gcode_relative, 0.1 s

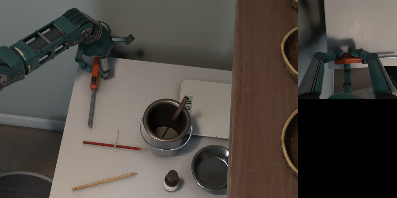R 446 -278 21, -17 -2 -99, -91 40 15, 27, tips 0 -21 153, 17 10 153, -22 12 153. Camera -213 -483 1183, 44 4 -90, 12 -99 2

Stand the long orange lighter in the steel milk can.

G91 G1 X0.0 Y0.0 Z0.0 A0.0 B0.0 C0.0 S22.0
M100 (thumb) 0.0 1.3 0.1
M100 (index) -1.3 -0.8 0.1
